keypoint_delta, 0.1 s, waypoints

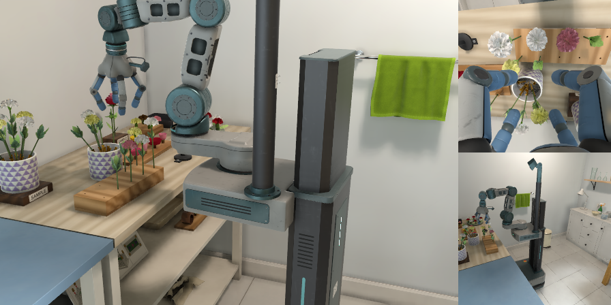R -335 317 1449, -6 99 16, -93 1 -37, 76, tips 0 -47 157, 48 0 157, 0 48 157, -47 0 157. Base. Camera 1385, 0 31 95, 100 -1 0

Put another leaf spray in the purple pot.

R515504498516500483503503494t500500500i500500500m500500500r500500500 B500500499
